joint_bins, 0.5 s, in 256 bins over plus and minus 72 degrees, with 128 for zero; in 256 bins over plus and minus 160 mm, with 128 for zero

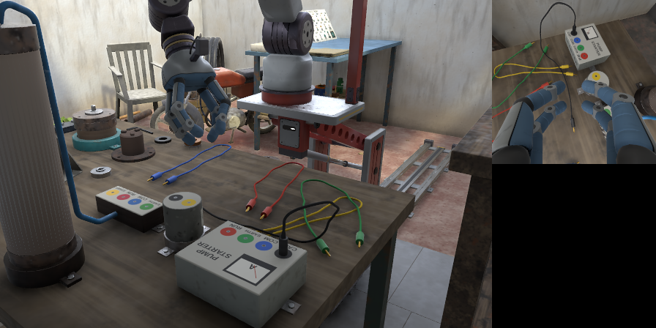R joints -8 33 103 56 37 -18, 887 212 169, 25 53 -81, 94 -33 7, 24, tips 18 -20 147, 18 20 146, -18 20 147, -18 -20 147. Torso joints 421. Camera 1405 703 395, -73 -57 -38, -61 80 -1

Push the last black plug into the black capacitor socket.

123 141 117 72 132 170 48 128 128 128 128 128 128 128 128 128 128 128 128 128
